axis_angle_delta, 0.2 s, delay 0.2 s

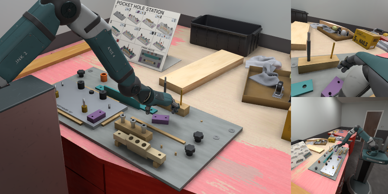R -65 -621 65, 30 -36 -89, -70 -72 5, 81, tips 15 -1 124, 24 94 125, 6 95 126. Base. Camera -740 291 779, 55 -67 -50, -77 -64 1

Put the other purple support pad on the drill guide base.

position: -0.1 0.0 -0.3; rotation: -0.20 -0.70 -0.68 8.2; gripper: 8.0; index: 0.0 0.0 0.0; middle: 0.0 -0.1 0.0
base: 0.0 0.0 0.0
